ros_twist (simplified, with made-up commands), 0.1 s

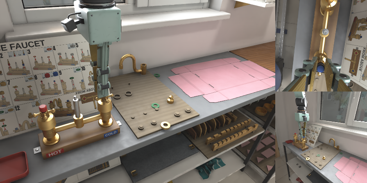R 615 447 956, 0 0 -100, 100 0 0, 18. Camera 109 617 1303, 71 -42 -56, -48 -87 5

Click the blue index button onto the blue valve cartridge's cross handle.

twist: {linear: {x: 0.000, y: 0.001, z: -0.029}, angular: {x: 0.00, y: 0.00, z: 0.00}}
gripper: {position: 0.011}
